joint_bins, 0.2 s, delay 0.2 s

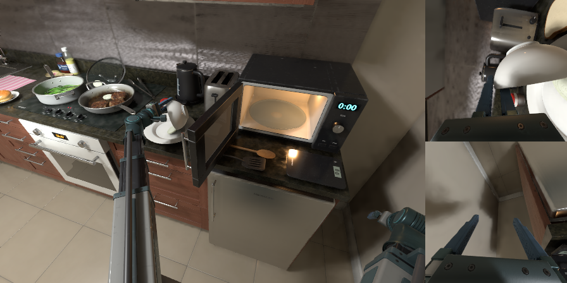R joints 28 7 7 0 -55 0, 537 -431 889, 51 -28 -82, 48 88 0, 80. L joints 36 113 98 86 -45 16, 782 487 1071, 98 -17 -5, -8 -23 -97, 13. Torso joints 594. Camera 42 27 1553, 71 24 -66, 32 -95 0

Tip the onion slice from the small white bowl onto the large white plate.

128 128 128 128 128 128 255 126 128 128 126 132 139 0 128
